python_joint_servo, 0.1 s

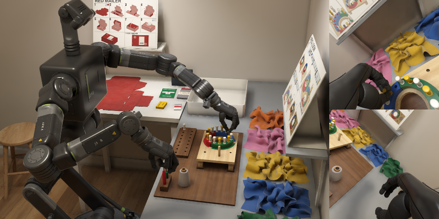R joints 34 67 -22 114 64 -75 22, 455 -351 210, 0 0 -100, 98 18 0, 30, tips 15 24 124, 23 69 126, 6 69 125, -10 40 66, -21 39 59. L joints 74 25 -83 74 40 -63 62, 641 129 111, 6 1 -100, -99 -8 -6, 0, tips 15 -39 123, 24 -51 124, 6 -58 125, -10 -43 56, -22 -41 51. Torso joints 331. Base. Camera 767 -1459 1039, -23 86 -46, 97 23 -5
right.servo_j([0.597, 1.175, -0.389, 1.995, 1.109, -1.304, 0.380])
right.gripper.move(0.030)
right.move_thumb(0.015, 0.024, 0.124)
right.move_index(0.023, 0.069, 0.126)
right.move_middle(0.006, 0.069, 0.125)
right.move_ring(-0.010, 0.040, 0.066)
right.move_little(-0.021, 0.039, 0.059)
left.servo_j([1.297, 0.444, -1.447, 1.284, 0.703, -1.097, 1.090])
left.gripper.move(0.000)
left.move_thumb(0.015, -0.039, 0.123)
left.move_index(0.024, -0.051, 0.124)
left.move_middle(0.006, -0.058, 0.125)
left.move_ring(-0.010, -0.043, 0.056)
left.move_little(-0.022, -0.041, 0.051)
torso.move(0.331)
base.move(0.000, 0.000, 0.000)

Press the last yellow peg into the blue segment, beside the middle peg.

right.servo_j([0.600, 1.173, -0.390, 1.994, 1.108, -1.307, 0.380])
right.gripper.move(0.029)
right.move_little(-0.022, 0.039, 0.059)
left.servo_j([1.288, 0.442, -1.451, 1.277, 0.702, -1.093, 1.091])
left.move_thumb(0.015, -0.058, 0.116)
left.move_index(0.022, -0.044, 0.122)
left.move_middle(0.006, -0.045, 0.119)
left.move_ring(-0.011, -0.042, 0.056)
left.move_little(-0.021, -0.041, 0.052)
